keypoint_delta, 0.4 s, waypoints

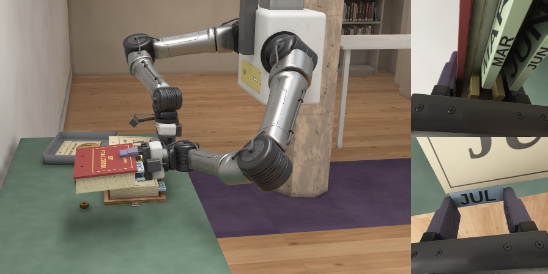R -118 587 1704, -5 100 1, -16 -2 99, 61. L -210 540 1465, -98 7 -19, 7 100 1, 47. Base. Camera 1519, 1 30 95, 100 -2 0

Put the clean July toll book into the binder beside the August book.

R505510473497498506496500486 L499500500497455498503534500 B500500500
